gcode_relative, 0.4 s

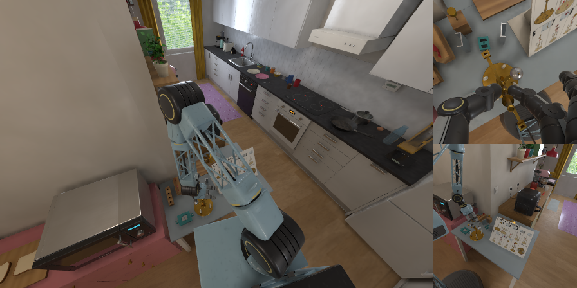R 469 177 273, 31 -17 -94, -35 -93 6, 8, tips 0 -17 175, 30 95 176, 0 15 177, -30 95 176. Base. Camera 17 183 1237, 66 -17 -73, -25 -97 0

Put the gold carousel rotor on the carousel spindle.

G91 G1 X0.3 Y-0.1 Z-9.7 A0.0 B0.0 C0.0 S0.0
